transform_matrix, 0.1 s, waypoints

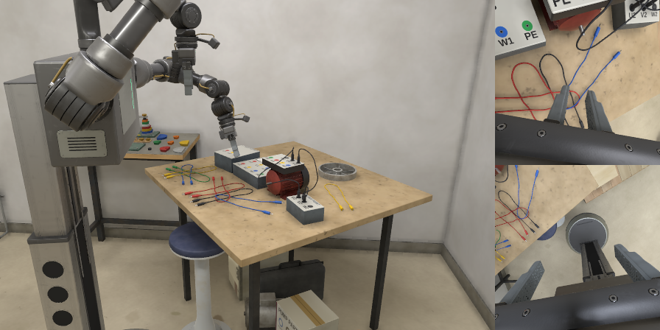R 312 54 524, 0 0 -100, 0 -100 0, 110. L 483 411 189, 26 -28 -92, -12 -96 26, 26. Base. Camera 366 -1183 709, 10 94 -34, 99 -10 0
right matrix: 1.000 0.001 0.000 0.312 0.001 -1.000 0.000 0.054 0.000 0.000 -1.000 0.524; gripper: 0.110
left matrix: 0.959 -0.118 0.257 0.483 -0.042 -0.958 -0.283 0.411 0.279 0.260 -0.924 0.189; gripper: 0.026
base: 0.000 0.000 0.000

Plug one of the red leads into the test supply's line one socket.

right matrix: 1.000 0.001 0.001 0.312 0.001 -1.000 0.001 0.054 0.001 -0.001 -1.000 0.524
left matrix: 0.999 0.047 -0.015 0.405 0.043 -0.978 -0.203 0.407 -0.024 0.202 -0.979 0.157
